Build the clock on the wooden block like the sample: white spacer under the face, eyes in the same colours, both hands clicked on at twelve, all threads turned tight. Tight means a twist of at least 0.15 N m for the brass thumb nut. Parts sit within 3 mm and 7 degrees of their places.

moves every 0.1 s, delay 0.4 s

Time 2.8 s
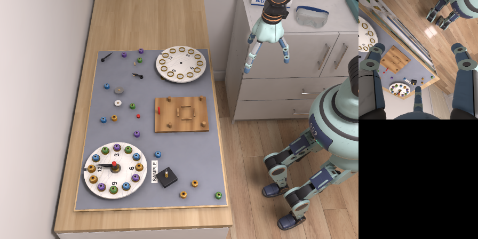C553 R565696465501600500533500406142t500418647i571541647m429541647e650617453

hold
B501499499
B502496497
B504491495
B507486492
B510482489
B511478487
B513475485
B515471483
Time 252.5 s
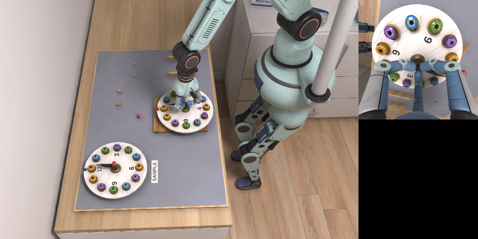C553 R504758463500600499400500505009t500487633i511506633m490507633e551627490

Rt500499500i499500500m501500500
Rt500498500i502501500m498501500
Rt500496500i504502500m496502500
Rt500493500i508504500m492505500
Rt500495500i506504500m493504500
Rm496502500
hold
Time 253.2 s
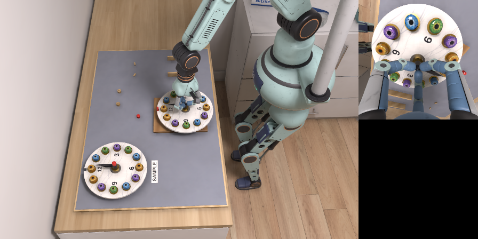C553 R504758464500600499400500505010t500486633i511506633m489506633e550627490

R500498500
R500493500i500500499
R500489500
R500487500
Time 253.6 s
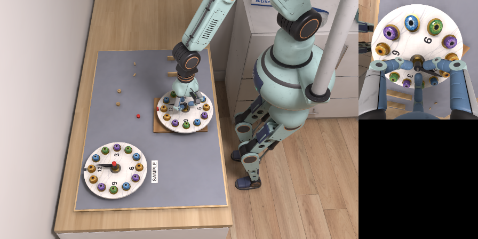C553 R504758463500600499400500505025t500480633i517510633m482511633e550627490

R495487500
R486488500500501500500
R473490499500503500500
R460493497501504500500
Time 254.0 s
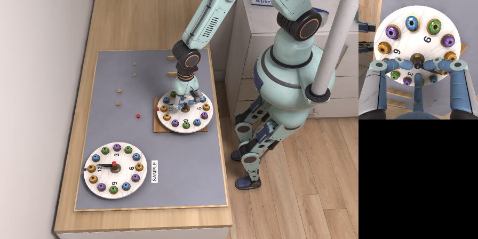C553 R504755463500600499400500505025t500480633i518510633m482510633e552626491

R451497496501504500500
R449500497500504500500
R448502497500504500500
R448506497500505501500
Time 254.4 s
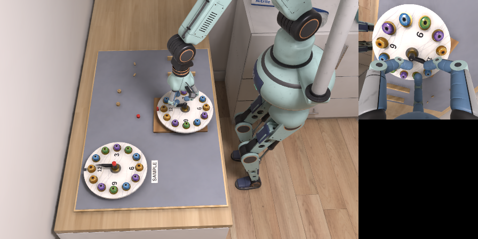C553 R497750463500600499400500507025t500480633i518510632m482510633e551626492

R453515497500505501500
R462524497500503501500
R473528498500502501500
R486525499
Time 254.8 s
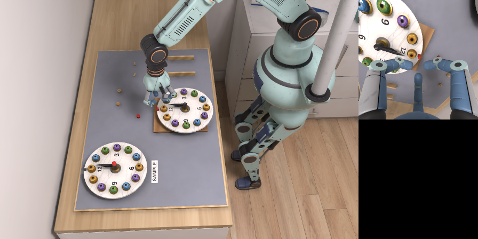C553 R475749462501600500401501513025t500480633i518510632m482510633e540637490

R496515499
R500506500
R501501500
hold
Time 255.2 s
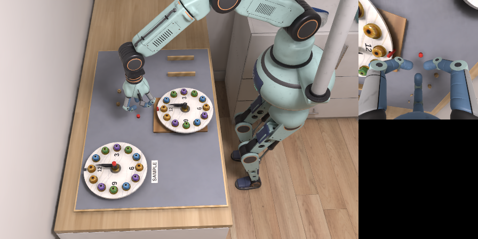C553 R458758461501600501402501519025t500480633i518510632m482510633e529653488

hold
hold
R500506500
R500513500
